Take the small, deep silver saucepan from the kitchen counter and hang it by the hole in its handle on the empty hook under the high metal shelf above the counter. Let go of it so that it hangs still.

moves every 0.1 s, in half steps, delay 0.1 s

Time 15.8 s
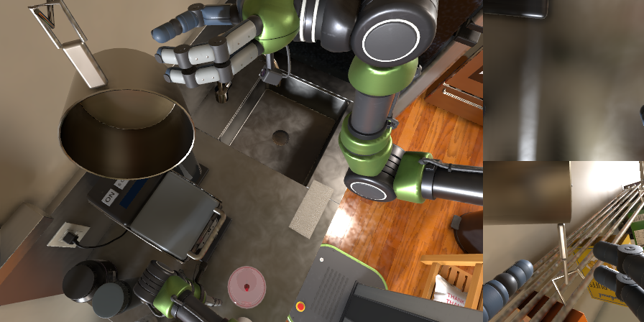C569 R484557307406501465533471410050t500466645i512533646m488533647e571632295 L463722230500600500586500449126t500575645i512426647m488426647e518635198

R521502506
hold
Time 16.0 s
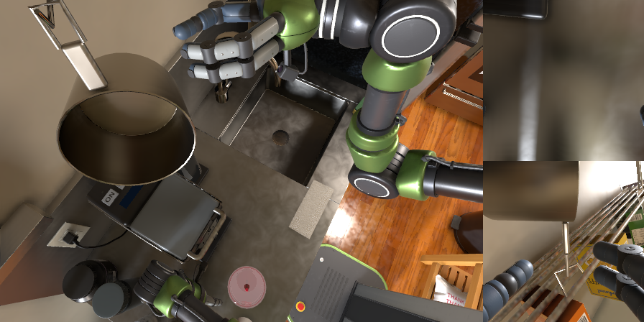C569 R488558308406501465533471410050t500466645i512533646m488533647e572633296 L463722230500600500586500449126t500575645i512426647m488426647e518635198

hold
hold
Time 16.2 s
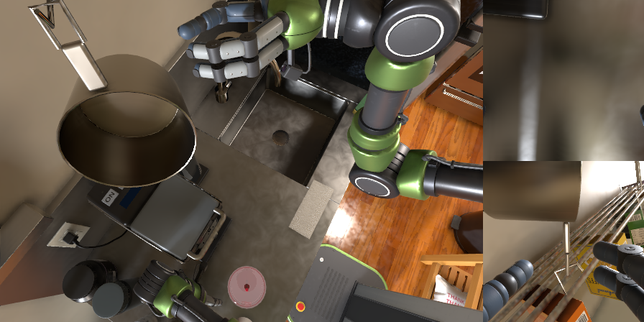C569 R487558308406501465533471410050t500466645i512533646m488533647e572633296 L463722230500600500586500449126t500575645i512426647m488426647e518635198

hold
hold
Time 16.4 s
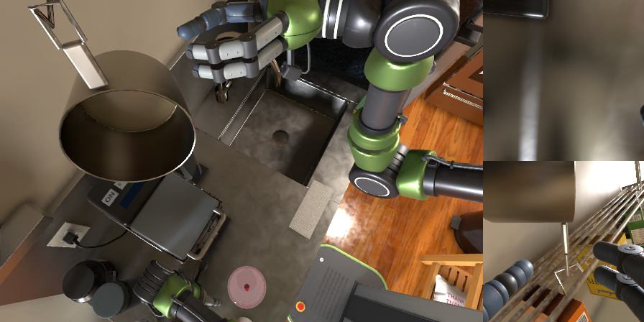C569 R487558308406501465533471410050t500466645i512533646m488533647e572633296 L463722230500600500586500449126t500575645i512426647m488426647e518635198

hold
hold
